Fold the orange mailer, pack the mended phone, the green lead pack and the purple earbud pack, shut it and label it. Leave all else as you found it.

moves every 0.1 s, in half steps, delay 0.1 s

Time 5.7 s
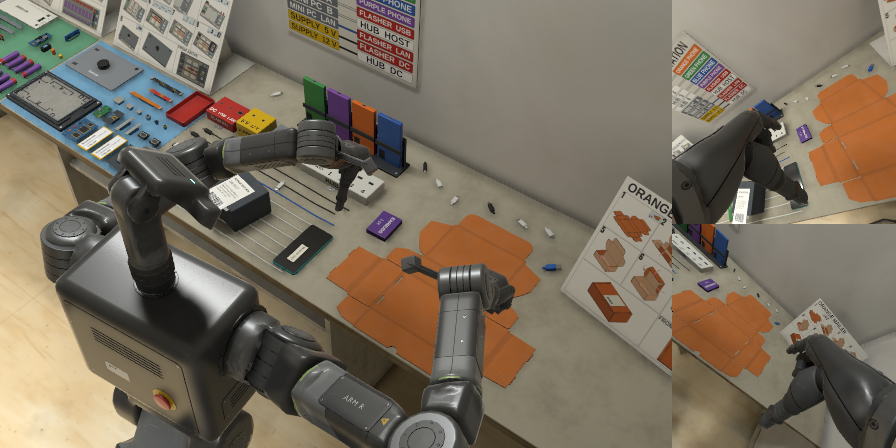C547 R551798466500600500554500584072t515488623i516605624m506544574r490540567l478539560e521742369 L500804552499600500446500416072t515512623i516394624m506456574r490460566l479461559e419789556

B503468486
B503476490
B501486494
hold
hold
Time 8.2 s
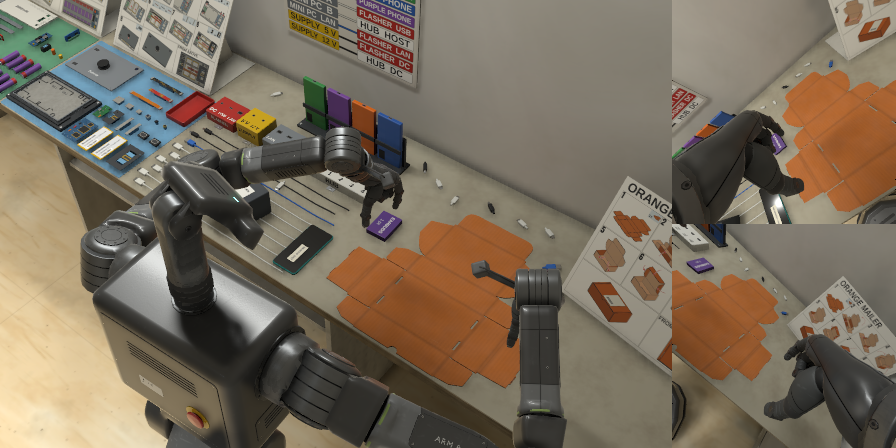C547 R572823481486599491546514588049t515502625i515589625m506544574r490540566l479539559e558795390 L510825557495599485427486433049t515498625i516411625m506456574r490460566l479461559e419797556

R520566581495490509500i500505500m500500501l500500501 L477558543487516501500t500503500m500500501r500500501l500500501
R520566581495490509500 L475558542487516501500
R519564579495490509500 L475556542488514503500
R521566578495488509500 L474556544488514503500
R515548559496492506500 L481542532492512501500
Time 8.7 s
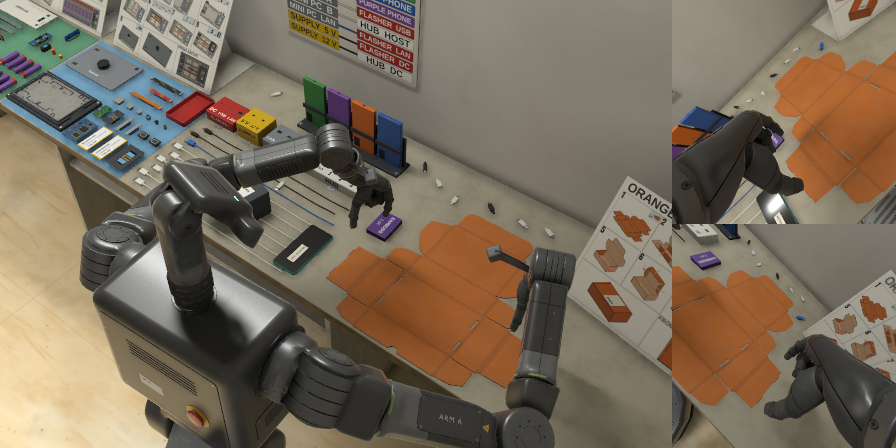C547 R578840502478596484535524591051t515502625i515592626m506544574r490540566l479539560e558807416 L505840567489596475420477445051t515498625i515408625m506456574r490460566l478461560e413802555

R507522530 L489520516496506500500
hold
hold
hold
hold
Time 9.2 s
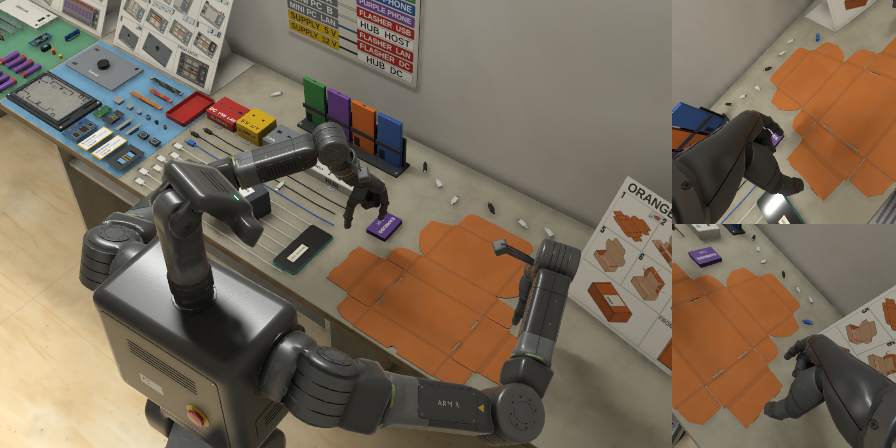C547 R580846509475595481531526591051t515502625i515592626m506544574r490540566l479539560e556809425 L502846572487595472417474450051t515498625i515408625m506456574r490460566l478461560e412804555

hold
R498496501
R497494499 L497496499
hold
hold
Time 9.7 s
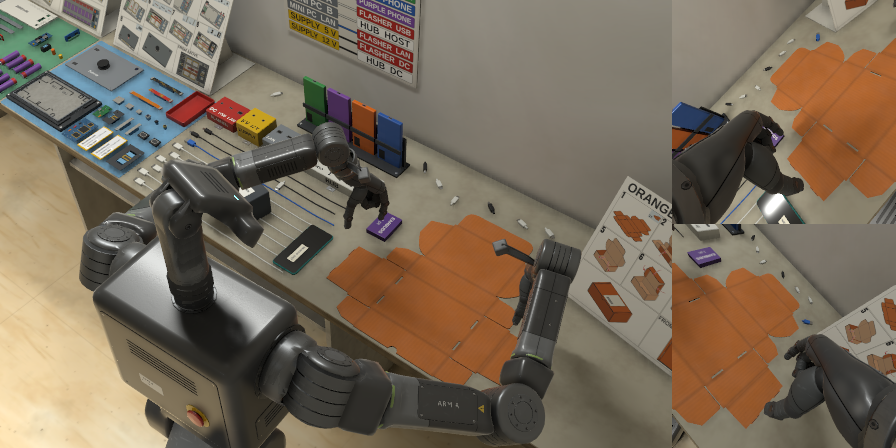C547 R580846509475595481531526591051t515502625i515592626m506544574r490540566l479539560e557809425 L502846572487595472417474450051t515498625i515408625m506456574r490460566l478461560e412804555

hold
R499530503 L501532502
R502564505 L506564504
R505588507 L510588502
R508584508 L511584504
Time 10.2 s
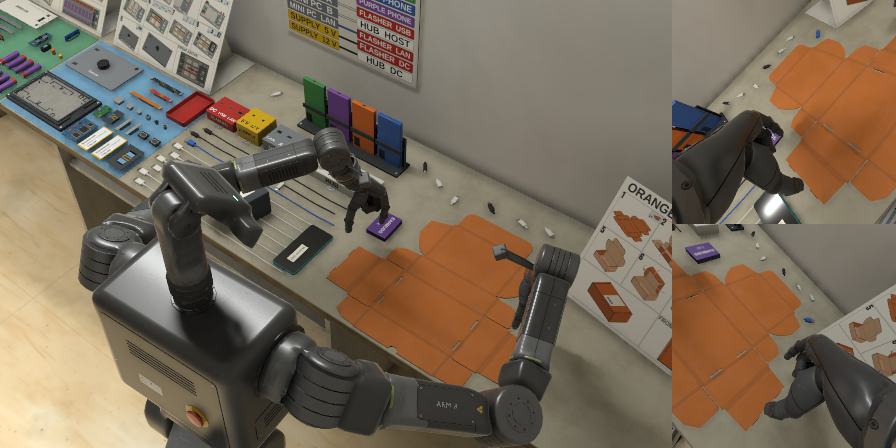C547 R580852509475595481531526591051t515502625i515592626m506544574r490540566l479539560e555811426 L503852572487595472417474450051t515498625i515408625m506456574r490460566l478461560e413806554

R505584507 L511586504
R504578505 L509580505
R501564502 L505564502
R498544501502502499500 L500544500e510510489
R496520500 L497520497e503502497
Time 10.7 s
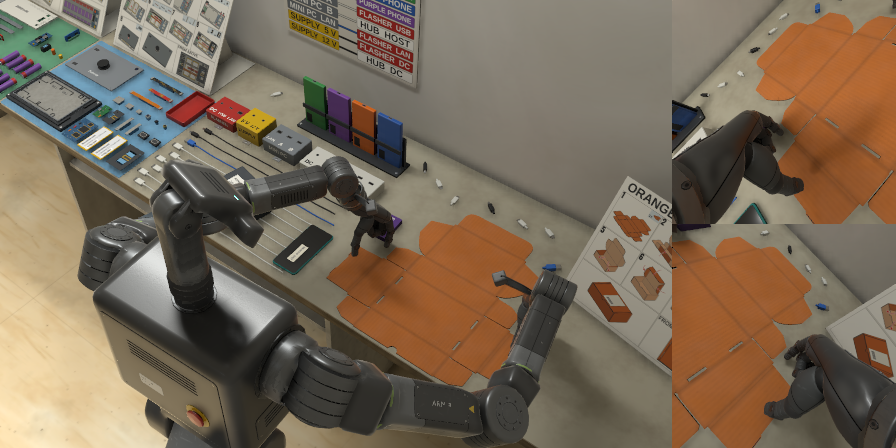C547 R582873511475595481531527591051t515502625i515592626m506544574r490540566l479539560e551817429 L506873573487595471417473451051t515498625i515408625m506456574r490460566l478461560e419813548

R491506495 L494508492
R480506489 L490506478
R465504480 L485506465i501500500
R451504467 L467506455
R443504455496498502500i502497500 L450506450i502503501
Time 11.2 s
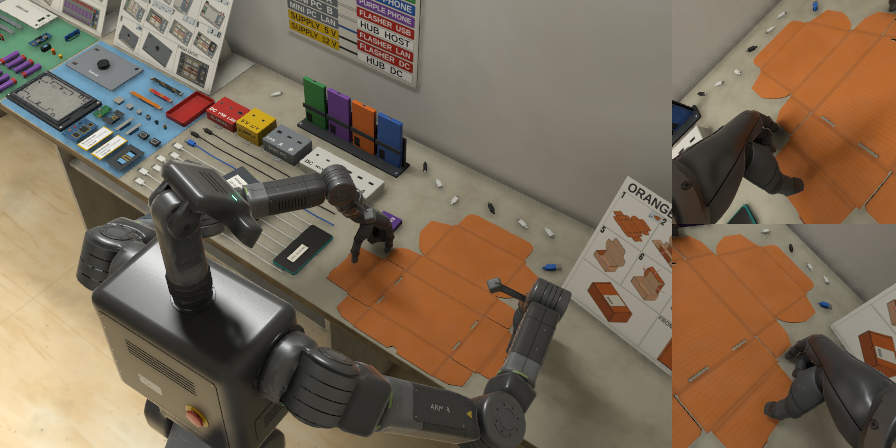C547 R579875510476596483533524591052t515502625i514594625m506544574r490540566l479539560e550819426 L506874570488596473417476450052t515498625i514406625m506456574r490460566l478461560e416815548

R439504450 L439506450i502504501
R439504450i502496501 L437506451i502505501
R440502452i502496501 L437506451i501505501
R440502454e500494445 L439504450i501506501
R438504453 L439504450e440504502
